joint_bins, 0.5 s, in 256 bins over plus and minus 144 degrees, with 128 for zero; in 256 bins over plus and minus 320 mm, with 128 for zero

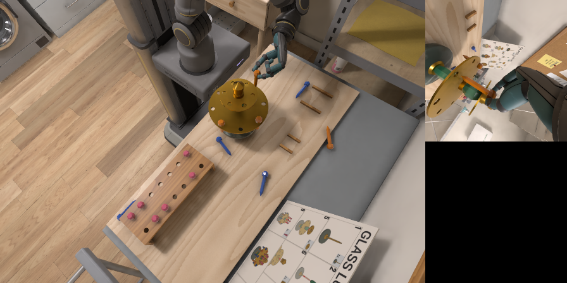R joints -4 7 32 127 -67 98 59, 340 -21 207, -38 -87 -31, 92 -40 0, 8, tips 13 25 104, 13 54 105, 6 37 53. Torso joints 524. Base. Camera 569 -425 804, -30 24 -92, 76 64 -8

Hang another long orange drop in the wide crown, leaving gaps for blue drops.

128 130 128 129 128 128 130 0 128 128 128 128 128 128 128 128 128 128 128 128 128
